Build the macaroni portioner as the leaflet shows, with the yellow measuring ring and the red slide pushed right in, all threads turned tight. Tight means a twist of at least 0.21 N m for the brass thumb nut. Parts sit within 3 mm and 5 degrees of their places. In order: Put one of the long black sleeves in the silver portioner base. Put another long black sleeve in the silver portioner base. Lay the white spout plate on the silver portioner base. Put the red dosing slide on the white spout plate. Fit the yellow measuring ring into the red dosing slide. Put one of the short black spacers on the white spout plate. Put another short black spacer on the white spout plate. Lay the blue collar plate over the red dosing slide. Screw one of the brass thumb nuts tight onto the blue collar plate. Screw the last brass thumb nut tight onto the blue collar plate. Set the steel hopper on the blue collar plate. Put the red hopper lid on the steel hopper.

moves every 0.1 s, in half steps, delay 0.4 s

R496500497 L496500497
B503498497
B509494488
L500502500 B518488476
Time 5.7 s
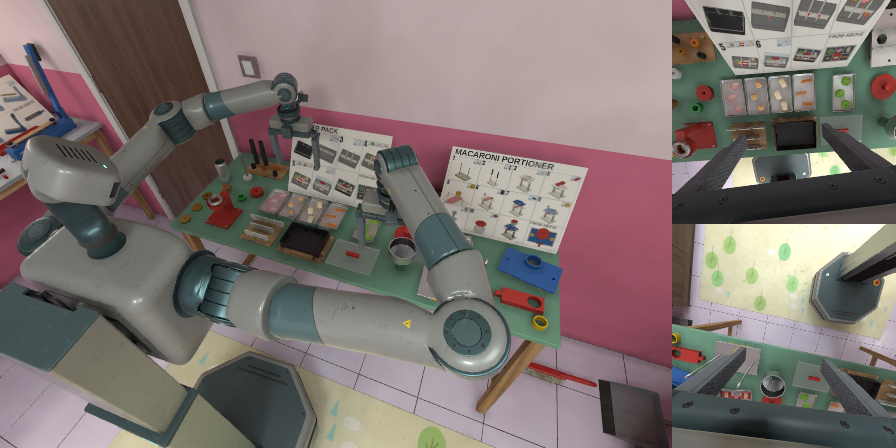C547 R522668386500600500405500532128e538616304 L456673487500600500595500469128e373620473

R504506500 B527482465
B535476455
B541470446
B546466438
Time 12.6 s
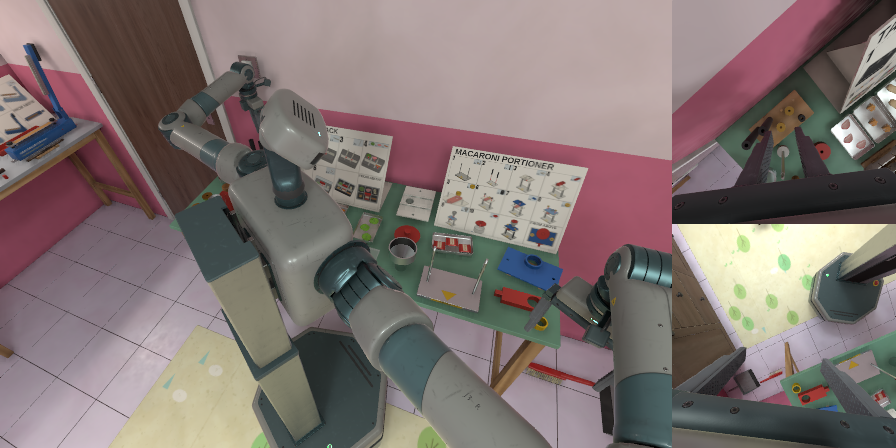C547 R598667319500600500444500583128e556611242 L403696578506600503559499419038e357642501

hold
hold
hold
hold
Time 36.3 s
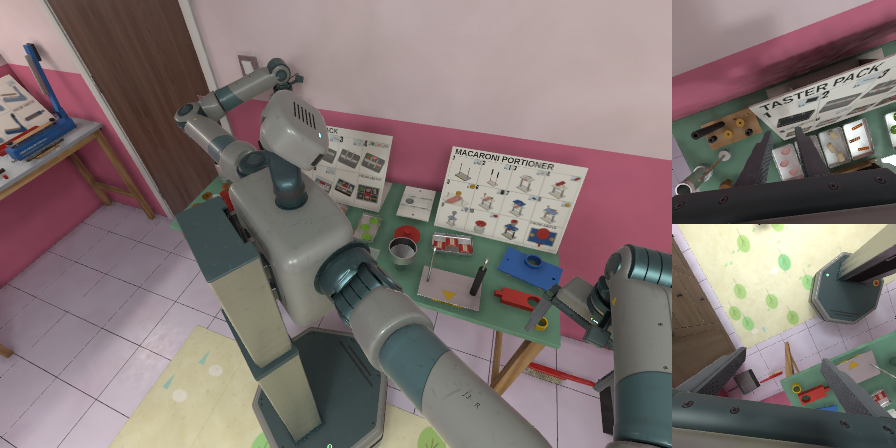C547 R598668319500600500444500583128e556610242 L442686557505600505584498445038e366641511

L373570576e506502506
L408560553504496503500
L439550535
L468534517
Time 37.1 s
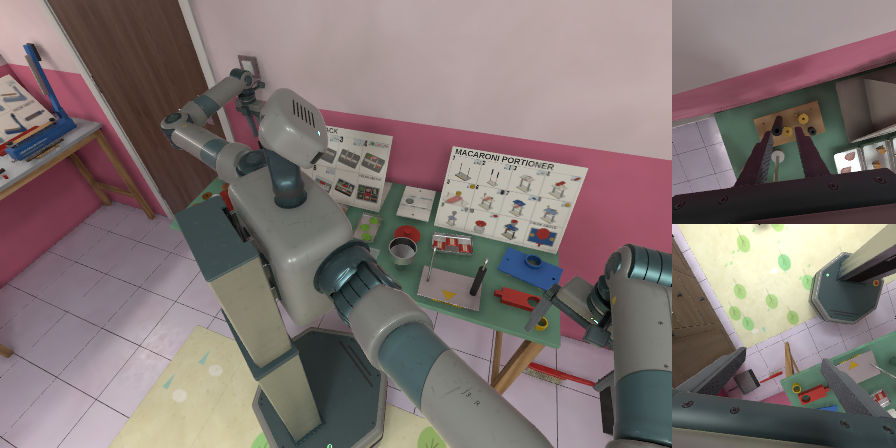C547 R598667319500600500444500583128e555609242 L400703584505600505587499451038e358643502

hold
L500500496
hold
L500498496
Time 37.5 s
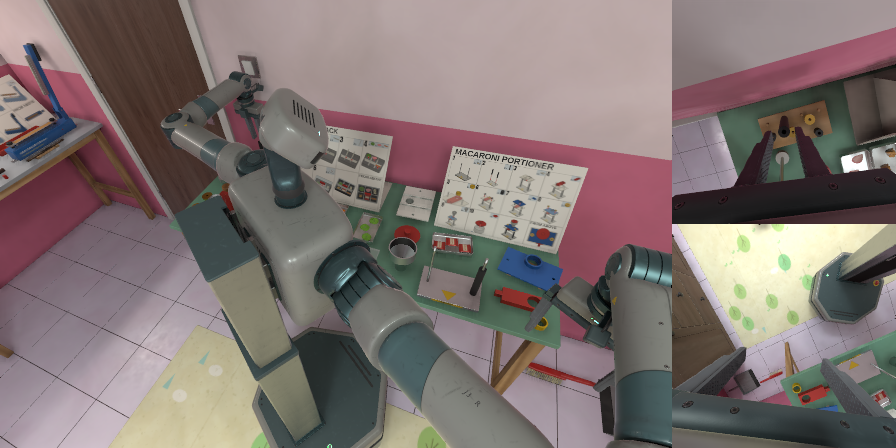C547 R598667319500600500444500583128e555609242 L398706585503600506587500452038e358643502

L502498495
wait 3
L497516495
L497534495
L498556496
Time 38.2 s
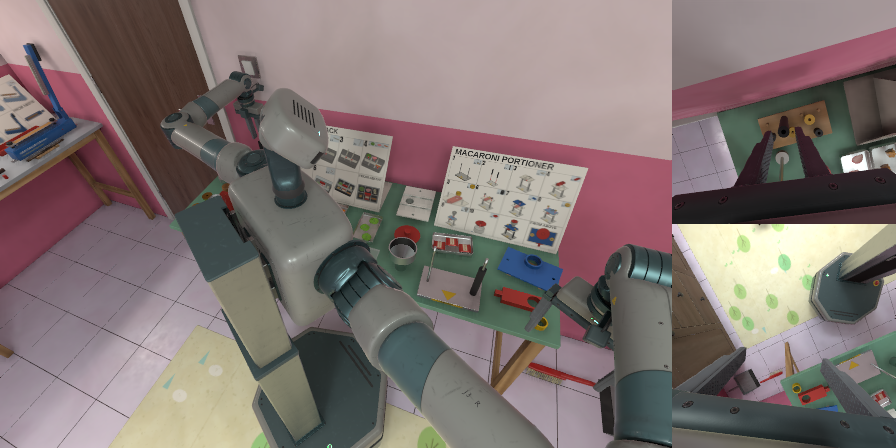C547 R598667319500600500444500583128e555609242 L398706585503600506587500451038e358643502

L500568500
L500568500
L500558500
L501536497
L501518497
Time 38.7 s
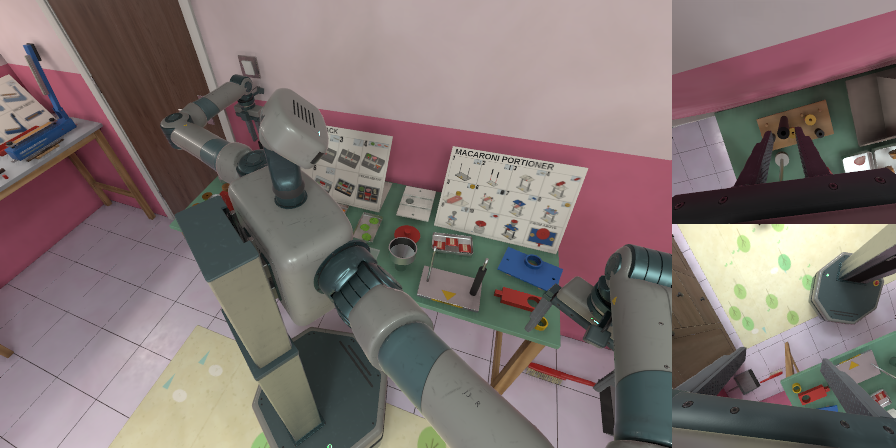C547 R598667319500600500444500583128e555609242 L398710585503600506587500452038e357643502

hold
hold
L500500496
hold
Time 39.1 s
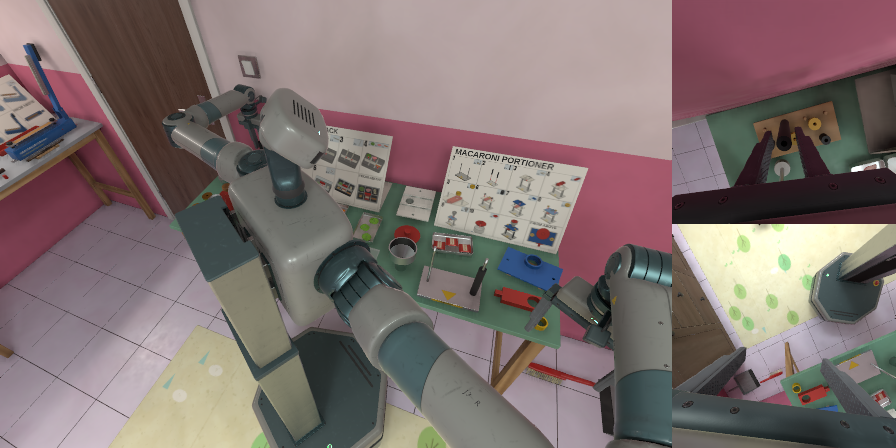C547 R598667319500600500444500583128e555609242 L398720586503600506587500451038e358643502

L500500496500500500462
hold
hold
hold
hold
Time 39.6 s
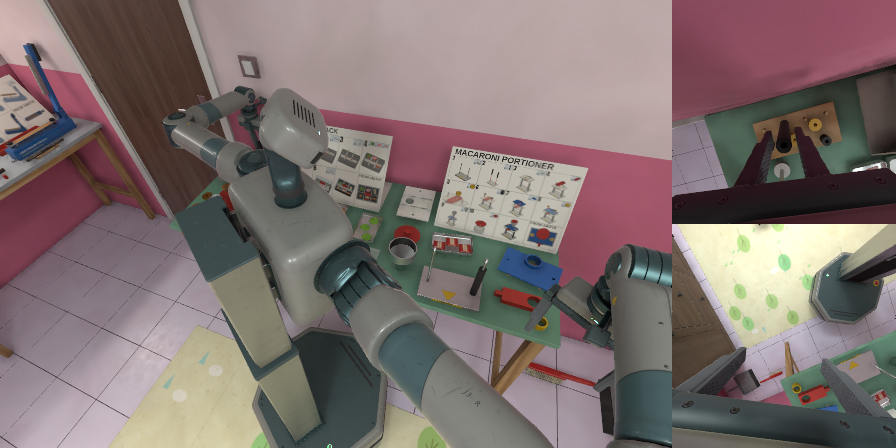C547 R598667319500600500444500583128e555609242 L398720586503600506587500452038e358643502

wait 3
L500498496
L500488496
L500474496
L500454496e516502517
L504436491e516504517
L521418471
L541408444
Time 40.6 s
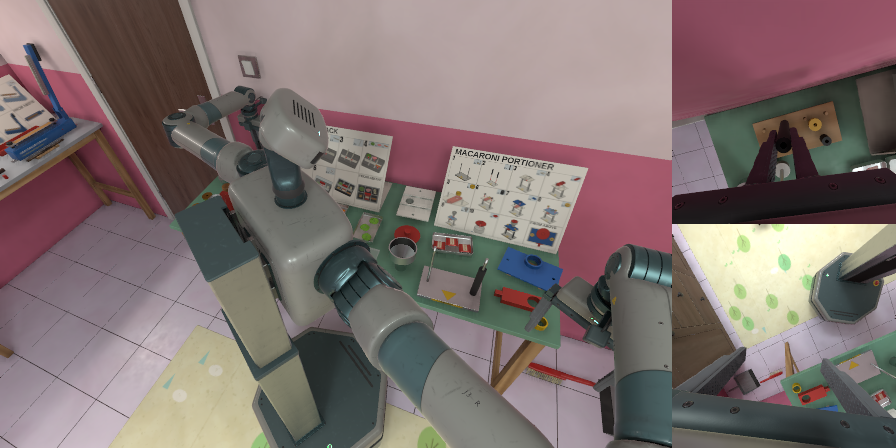C547 R598667319500600500444500583128e555609242 L398720586503600506587500452021e358643502

L564414412500498500500
L586426389
L599438375e501498502
L606442371497498499500e512502514
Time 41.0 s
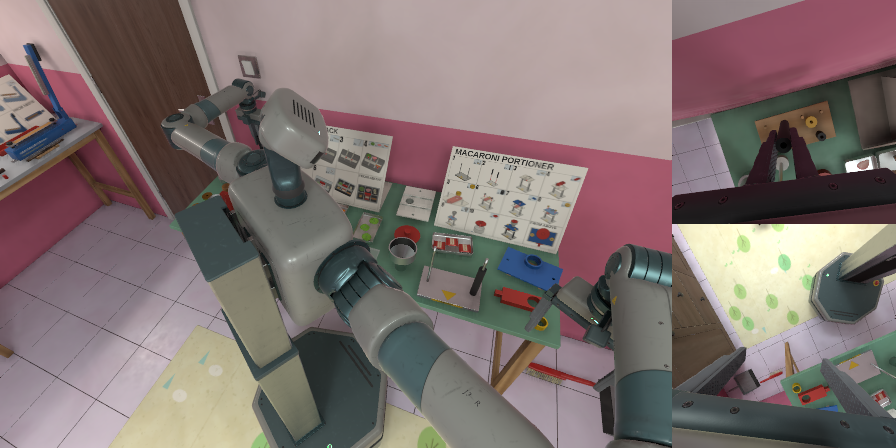C547 R598667319500600500444500583128e555609242 L399711585503600506587500452021e357644502

L611446371
L614448374497498499500
L620456375497498499500
L626466379497498499500e555488561
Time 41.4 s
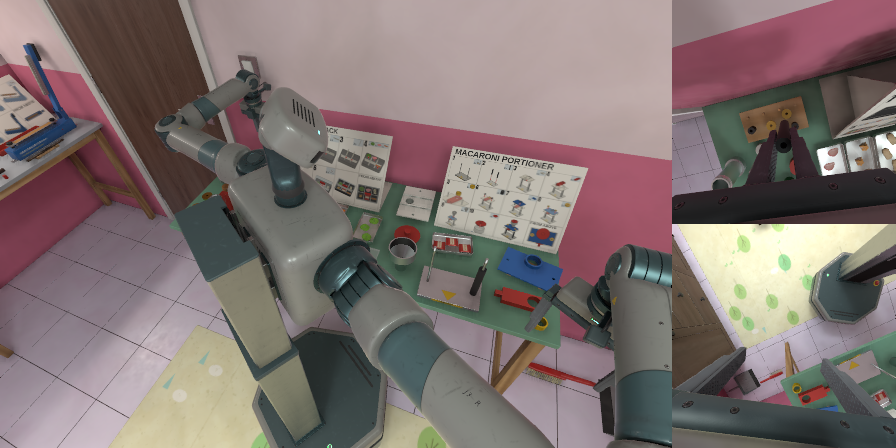C547 R598668319500600500444500583128e555609242 L411698570503600508588501452021e354643498

L633474384497498499500e573488577
L640480389497498499500e592484589
L644482396497498499500e611478598
L648482399497498499500
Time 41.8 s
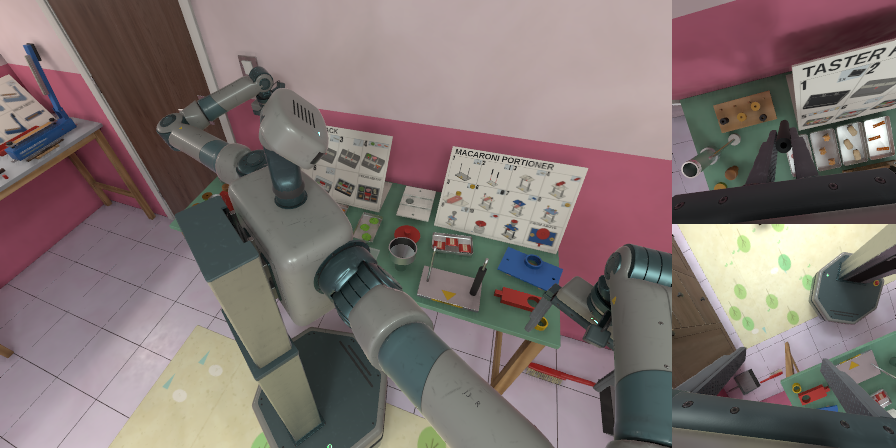C547 R598667319500600500444500583128e556609242 L430690551503600508589501454021e356643500

L652482402497498499500
L652484402
L652484402497498499500
L651484400499496498500
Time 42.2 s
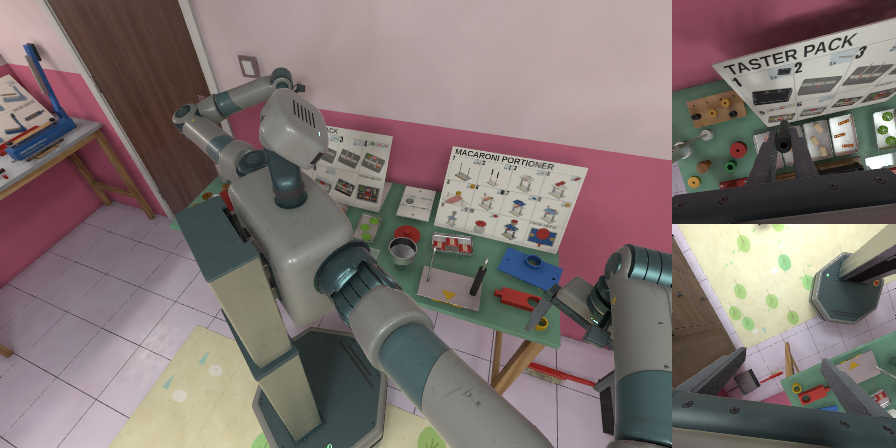C547 R598667319500600500444500583128e556609242 L451686534502600508589501455021e368640512

L649484396e689468563
L644484392e690462546
L639482386499498498500
L633482380
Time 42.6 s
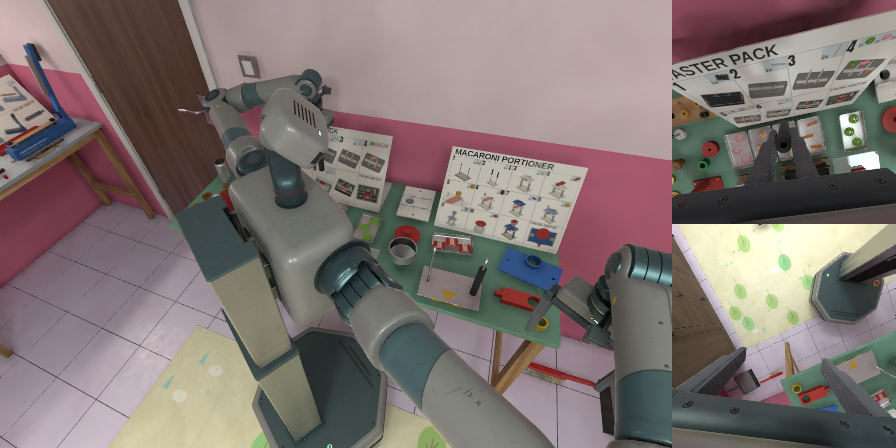C547 R598668319500600500444500583128e555609242 L475683520502600507590501456021e392635528

L627482372499498498500
L619482367499498498500
L612482361497496499500
L605482356
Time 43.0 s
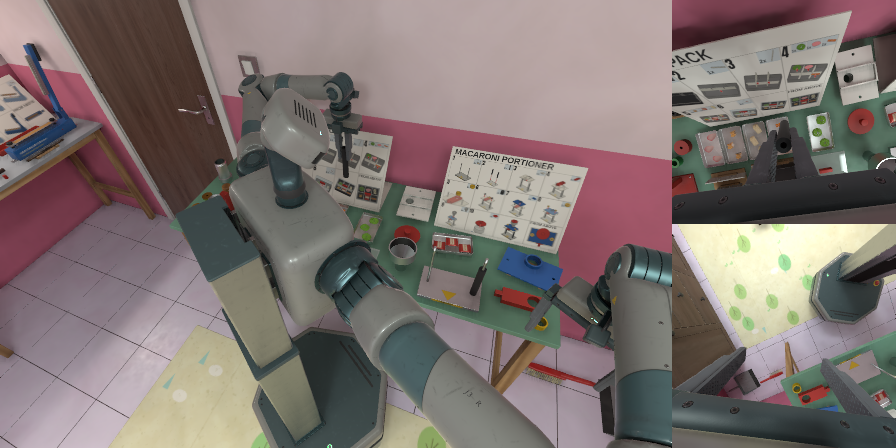C547 R598668319500600500444500583128e555609242 L498680504502600507591501458021e424629537

L600482352e670466444
L594482348499498498500
L590484346
L585484344499498498500
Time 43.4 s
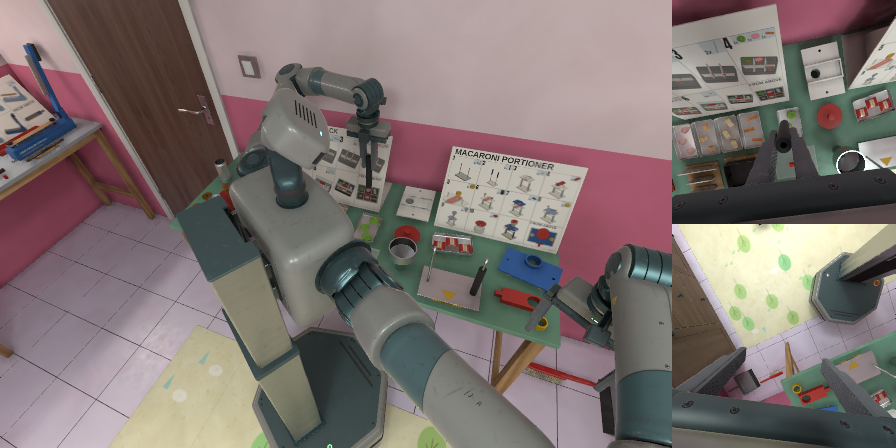C547 R598668319500600500444500583128e555609242 L518677485502600507591501459021e457622536

L582484343499498498500
L578484341499498498500
L576486340499496498500
L574486341
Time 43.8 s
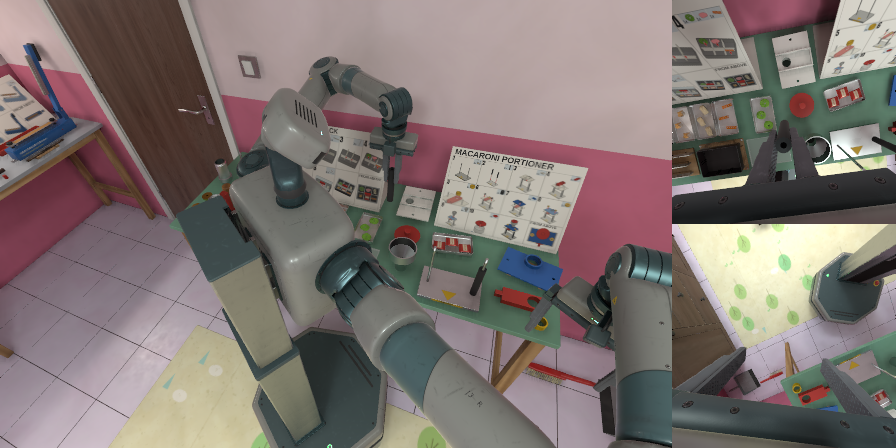C547 R598668319500600500444500583128e555609242 L534674462502600507592501460021e486615524

L568488351
L560492366
L543504398
L530514432499498498500
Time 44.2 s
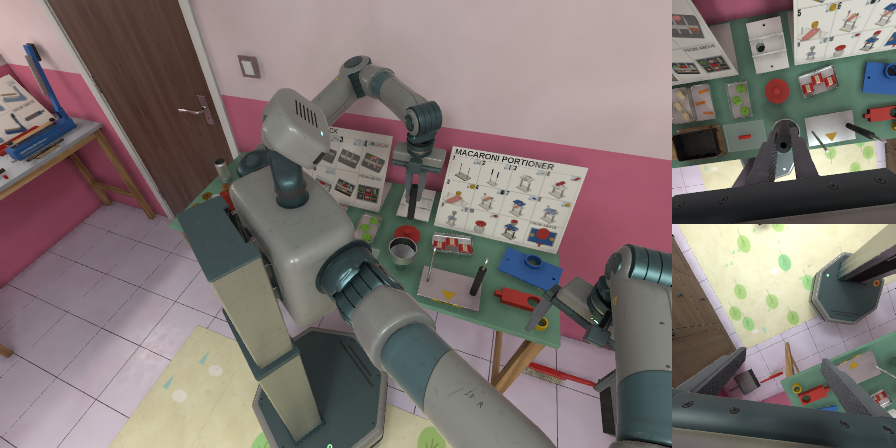C547 R598668319500600500444500583128e555609242 L547672437502600507592501462021e510609505

L514516463
L507510483
hold
hold
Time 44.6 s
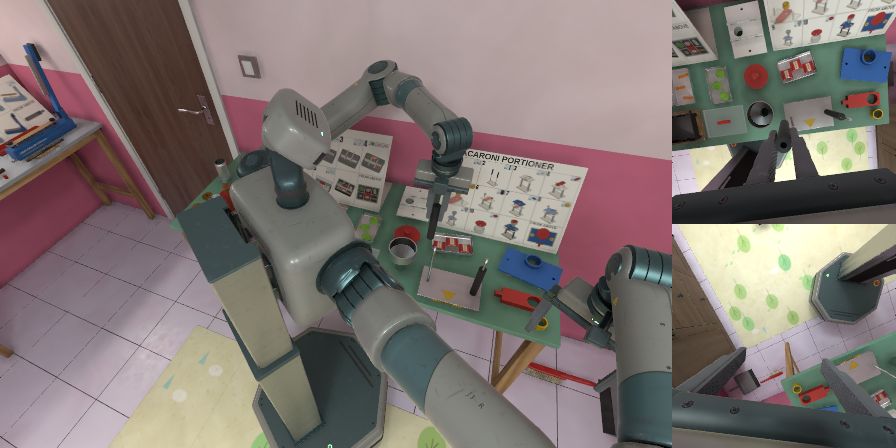C547 R598668319500600500444500583128e555609242 L558670415502600507593501463021e525607486

hold
L500504496
L500508496
L500512496
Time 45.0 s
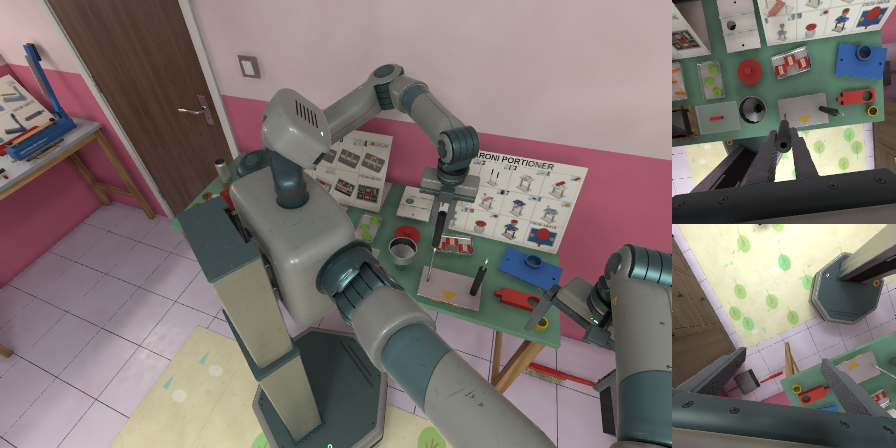C547 R598667319500600500444500583128e555609242 L560672411502600507593500463021e527607483

L500516496
L500516496
L500518496
L500516496
L498516496
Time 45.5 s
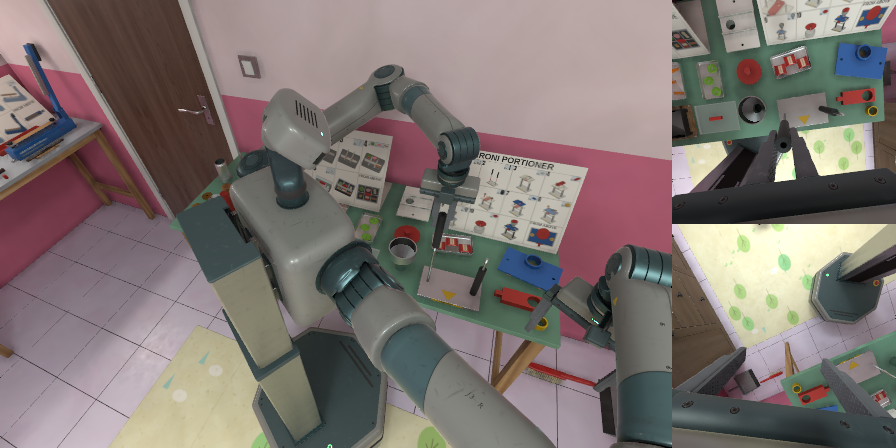C547 R598667319500600500444500583128e555609242 L560673411502600507593500463021e527608482

L498516496
L498516496
L498518496
L500518496
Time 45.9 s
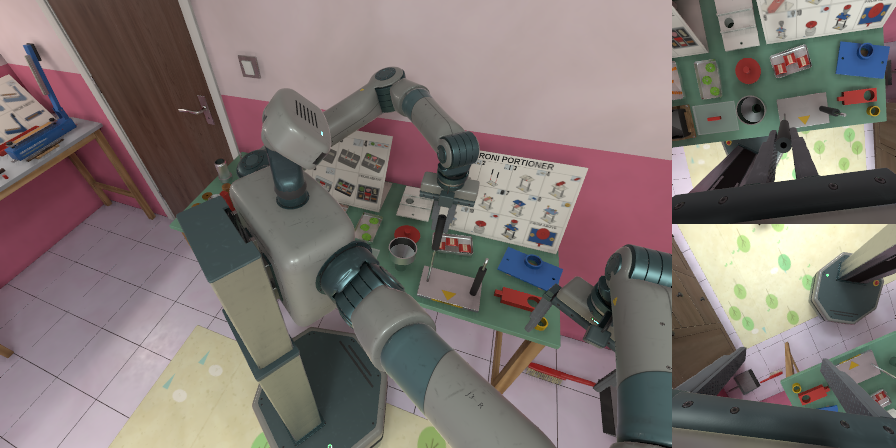C547 R598668319500600500444500583128e555609242 L560676411502600507593500463021e528610483

hold
hold
L498504496
hold
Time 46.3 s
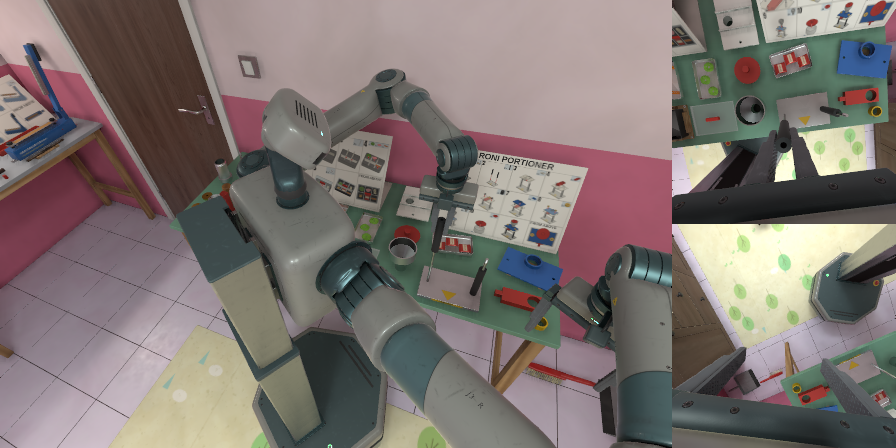C547 R598668319500600500444500583128e555609242 L560678411503600507593500463021e528611483

hold
hold
hold
hold
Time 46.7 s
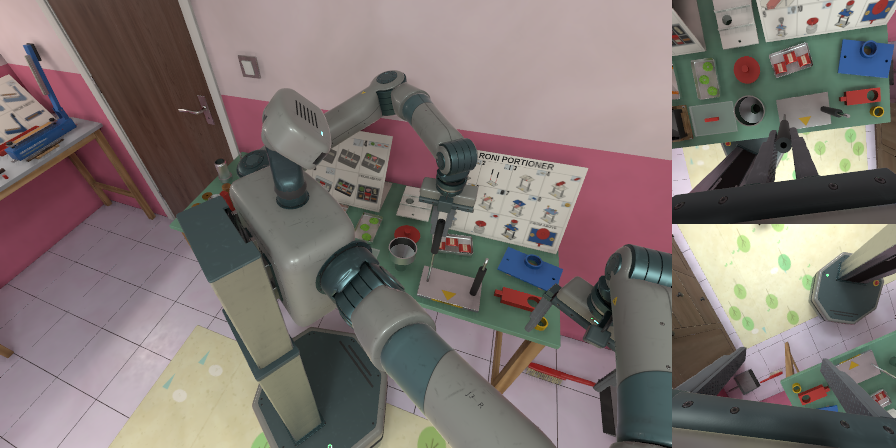C547 R598668319500600500444500583128e555609242 L560679411502600507593500463021e529612483

L499502498
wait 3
L500516496
L500536496
L500564496
L501586497
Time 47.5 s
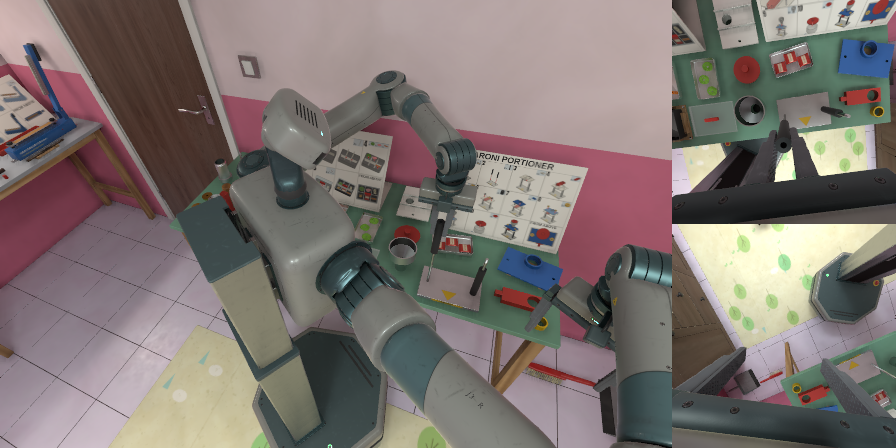C547 R598668319500600500444500583128e555609242 L560680411502600507593500463021e528612483

L498604496
L499614498
L498618496
L498616496e501576515
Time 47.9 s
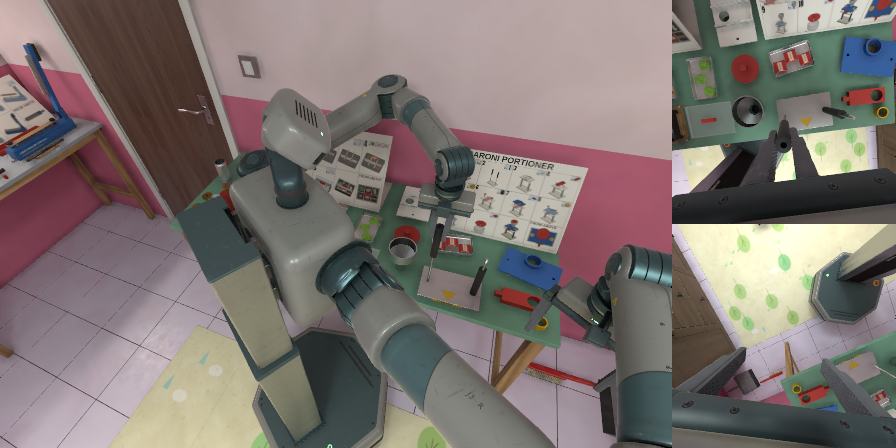C547 R598668319500600500444500583128e555609242 L560686411502600507593500463021e529615483

L498602496e499566512
L498584496e495554516
L498562496
L499544498
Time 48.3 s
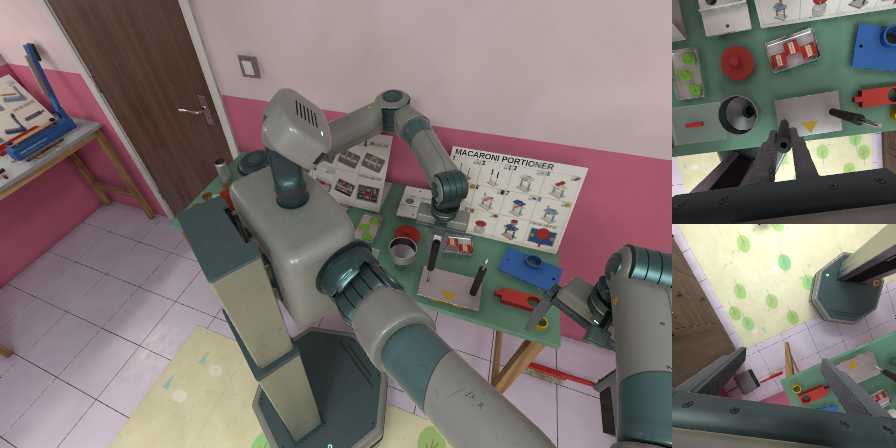C547 R598668319500600500444500583128e555609242 L560704411502600507593500463021e531626484

L501526497
hold
hold
hold
